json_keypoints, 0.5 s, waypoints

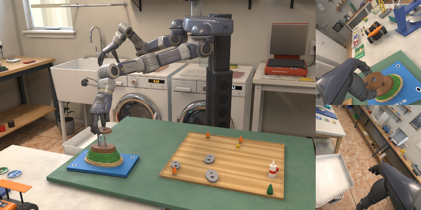R 541 -174 278, 0 0 -100, 100 0 0, 96, tips 15 -12 123, 21 106 124, 4 106 125, -13 107 122, -28 104 102. L 643 584 168, -2 1 -100, -45 -89 0, 46, tips 15 -9 124, 24 -69 126, 6 -71 125, -10 -42 56, -22 -41 51. Base. Camera 640 1748 657, -19 -93 -33, -98 21 -3
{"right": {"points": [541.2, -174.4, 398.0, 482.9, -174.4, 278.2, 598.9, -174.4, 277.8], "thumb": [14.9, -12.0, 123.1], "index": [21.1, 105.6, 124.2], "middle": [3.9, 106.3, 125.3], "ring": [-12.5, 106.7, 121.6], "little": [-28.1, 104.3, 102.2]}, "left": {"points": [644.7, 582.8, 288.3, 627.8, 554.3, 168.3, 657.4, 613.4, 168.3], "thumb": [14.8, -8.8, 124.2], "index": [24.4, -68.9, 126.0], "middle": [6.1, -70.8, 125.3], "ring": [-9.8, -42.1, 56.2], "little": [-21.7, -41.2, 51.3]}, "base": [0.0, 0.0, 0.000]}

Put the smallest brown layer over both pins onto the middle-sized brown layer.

{"right": {"points": [541.2, -174.6, 397.9, 482.9, -174.6, 278.1, 598.9, -174.6, 277.8]}, "left": {"points": [644.5, 583.0, 275.4, 631.2, 561.1, 155.4, 654.0, 606.8, 155.4], "thumb": [16.2, -25.5, 122.6], "index": [23.1, -58.9, 124.0], "middle": [5.8, -65.2, 123.6], "ring": [-9.9, -42.3, 56.2], "little": [-21.1, -40.8, 51.7]}, "base": [0.1, -0.1, 0.000]}
